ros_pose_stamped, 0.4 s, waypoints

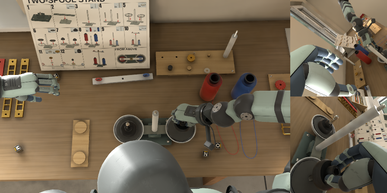R 367 -90 894, 0 0 -100, 43 90 0, 18, tips 12 24 105, 18 53 105, 4 55 105, -10 48 102. L 382 283 1136, 9 -41 -91, -18 89 -42, 45, tips 13 -11 105, 18 -68 106, 3 -68 106, -10 -69 102. Base. Camera 77 30 1935, 35 0 -94, -3 -100 -1
right_pose: {position: {x: 0.3674, y: -0.0896, z: 0.8936}, orientation: {x: 0.218, y: 0.976, z: 0.000, w: 0.001}}
right_gripper: {position: 0.0177}
right_thumb: {thumb_x: 0.0123, thumb_y: 0.0236, thumb_z: 0.1046}
right_index: {index_x: 0.0175, index_y: 0.0531, index_z: 0.1051}
right_middle: {middle_x: 0.0036, middle_y: 0.0546, middle_z: 0.1052}
right_ring: {ring_x: -0.0104, ring_y: 0.0484, ring_z: 0.1023}
left_pose: {position: {x: 0.3822, y: 0.2828, z: 1.1359}, orientation: {x: -0.100, y: 0.971, z: -0.216, w: 0.023}}
left_gripper: {position: 0.0449}
left_thumb: {thumb_x: 0.0126, thumb_y: -0.0107, thumb_z: 0.1049}
left_index: {index_x: 0.0175, index_y: -0.0682, index_z: 0.1055}
left_middle: {middle_x: 0.0033, middle_y: -0.0681, middle_z: 0.1057}
left_ring: {ring_x: -0.0105, ring_y: -0.0687, ring_z: 0.1023}
base: {forward: 0.0000, left: 0.0000, turn_left: 0.000}

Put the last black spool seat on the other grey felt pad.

right_pose: {position: {x: 0.3676, y: -0.0895, z: 0.8517}, orientation: {x: 0.218, y: 0.976, z: 0.000, w: 0.001}}
right_gripper: {position: 0.0030}
right_thumb: {thumb_x: 0.0119, thumb_y: 0.0315, thumb_z: 0.1026}
right_index: {index_x: 0.0169, index_y: 0.0485, index_z: 0.1037}
right_middle: {middle_x: 0.0035, middle_y: 0.0507, middle_z: 0.1040}
right_ring: {ring_x: -0.0104, ring_y: 0.0485, ring_z: 0.1023}
left_pose: {position: {x: 0.3825, y: 0.2827, z: 1.1358}, orientation: {x: -0.100, y: 0.971, z: -0.215, w: 0.023}}
left_gripper: {position: 0.0454}
left_thumb: {thumb_x: 0.0127, thumb_y: -0.0104, thumb_z: 0.1049}
left_index: {index_x: 0.0175, index_y: -0.0684, index_z: 0.1055}
left_middle: {middle_x: 0.0033, middle_y: -0.0682, middle_z: 0.1057}
left_ring: {ring_x: -0.0104, ring_y: -0.0689, ring_z: 0.1023}
base: {forward: 0.0000, left: 0.0001, turn_left: 0.000}
